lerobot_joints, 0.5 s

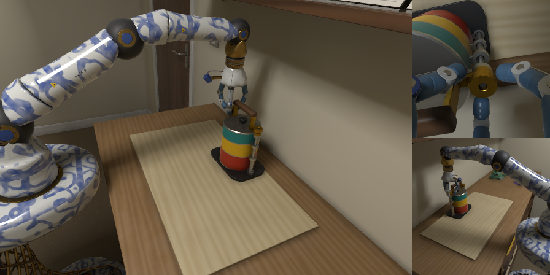R joints -9 55 -18 41 17 83 -54, 690 33 203, 4 3 -100, 63 77 5, 35, tips 0 -26 147, 22 13 147, -22 13 146. Torso joints 581. Base. Camera 242 -639 589, 39 74 -54, 90 -44 5
{"j1.pos": -8.9, "j2.pos": 54.9, "j3.pos": -18.4, "j4.pos": 41.4, "j5.pos": 16.9, "j6.pos": 83.0, "j7.pos": -54.0, "grip.pos": 25, "thumb_x.pos": 0.0, "thumb_y.pos": -25.7, "thumb_z.pos": 146.6, "index_x.pos": 22.1, "index_y.pos": 12.8, "index_z.pos": 146.6, "middle_x.pos": -21.8, "middle_y.pos": 12.8, "middle_z.pos": 146.3, "t1.pos": 581.0, "forward.pos": 0.0, "left.pos": 0.0, "turn_left.pos": 0.0}

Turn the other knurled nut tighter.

{"j1.pos": -9.8, "j2.pos": 54.2, "j3.pos": -19.3, "j4.pos": 42.9, "j5.pos": 16.8, "j6.pos": 82.0, "j7.pos": -50.5, "grip.pos": 5, "thumb_x.pos": 0.0, "thumb_y.pos": -6.8, "thumb_z.pos": 140.8, "index_x.pos": 1.7, "index_y.pos": 0.6, "index_z.pos": 137.6, "middle_x.pos": -0.9, "middle_y.pos": 0.3, "middle_z.pos": 136.9, "t1.pos": 581.0, "forward.pos": 0.1, "left.pos": 0.0, "turn_left.pos": 0.0}
